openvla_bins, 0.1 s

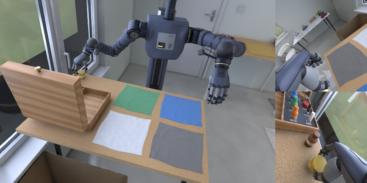R -407 -140 1338, -9 81 58, -81 28 -52, 47, tips 15 14 124, 24 75 125, 6 76 125, -9 40 58, -21 40 53. L 333 23 859, -9 81 58, 25 -54 80, 56, tips 15 -12 124, 21 -82 126, 4 -82 125, -12 -83 122, -28 -85 109. Base. Camera 1569, 9 -81 -58

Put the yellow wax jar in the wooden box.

128 128 128 128 128 128 84 128 128 128 128 128 128 128 128 128 128 128 128 128 128 128 128 128 128 128 128 128 148 128 128 128 128 128 128 128 128 128 128 128 128 128 128 128 128 128 128
